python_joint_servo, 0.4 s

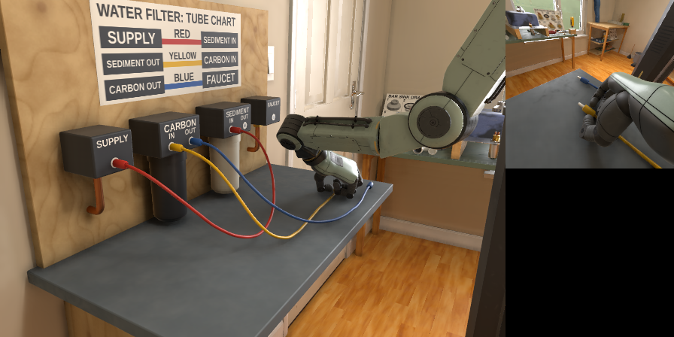R joints 83 19 65 -42 -102 151, -30 -497 861, -34 -32 -88, -68 73 0, 10, tips 22 35 129, 23 78 131, 8 52 89, -13 49 79. Torso joints 780. Base. Camera 853 164 1251, -63 -73 -29, -76 65 0
arm.servo_j([1.442, 0.340, 1.135, -0.735, -1.778, 2.641])
arm.gripper.move(0.010)
arm.move_thumb(0.022, 0.035, 0.129)
arm.move_index(0.023, 0.078, 0.131)
arm.move_middle(0.008, 0.052, 0.089)
arm.move_ring(-0.013, 0.049, 0.079)
torso.move(0.780)
base.move(0.000, 0.000, 0.000)

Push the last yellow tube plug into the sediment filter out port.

arm.servo_j([1.444, 0.343, 1.119, -0.728, -1.763, 2.650])
arm.move_thumb(0.023, 0.035, 0.129)
arm.move_index(0.023, 0.077, 0.131)
arm.move_ring(-0.013, 0.049, 0.078)
